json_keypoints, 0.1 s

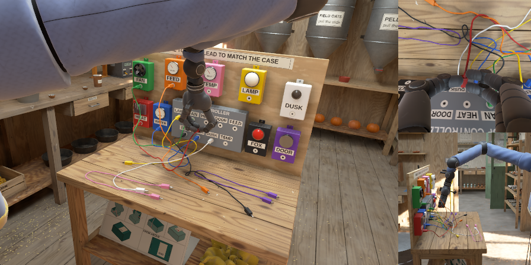R 834 -177 162, 27 2 -96, -11 99 -1, 4, tips 0 -14 159, 15 11 160, -15 13 162. Base. Camera -6 -683 542, 80 48 -37, 54 -84 8
{"arm": {"points": [800.6, -180.0, 277.0, 834.8, -189.2, 161.7, 832.3, -165.5, 161.5], "thumb": [0.0, -14.3, 158.9], "index": [15.2, 11.2, 159.8], "middle": [-15.2, 13.0, 162.2]}, "base": [0.0, 0.0, 0.000]}

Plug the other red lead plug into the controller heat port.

{"arm": {"points": [829.0, -168.6, 277.0, 863.0, -172.7, 161.6, 859.6, -153.0, 161.6], "thumb": [0.0, 5.2, 145.9], "index": [15.2, -2.2, 151.3], "middle": [-15.2, -6.4, 150.6]}, "base": [-0.1, 0.1, 0.000]}
